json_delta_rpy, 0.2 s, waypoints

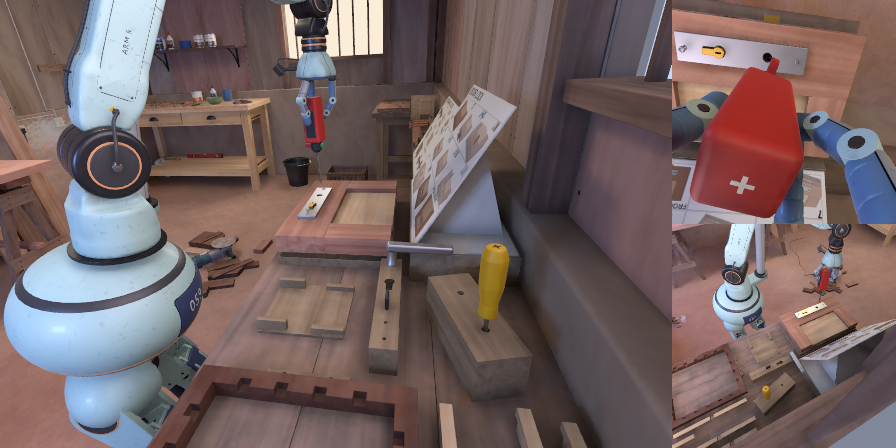R 360 295 279, 0 1 -100, 62 79 1, 26, tips 0 -47 146, 10 3 147, 1 5 143. Base. Camera 333 -657 417, 5 91 -42, 100 -8 -6

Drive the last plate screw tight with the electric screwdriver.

{"arm": {"position": {"x": -11.4, "y": -48.6, "z": 1.0}, "rotation": {"roll": -0.6, "pitch": 0.3, "yaw": -2.5}, "grip": 0.24, "thumb": {"thumb_x": 0.0, "thumb_y": 32.5, "thumb_z": -9.4}, "index": {"index_x": -37.6, "index_y": -19.0, "index_z": -33.7}, "middle": {"middle_x": 24.5, "middle_y": -19.5, "middle_z": -26.9}}}
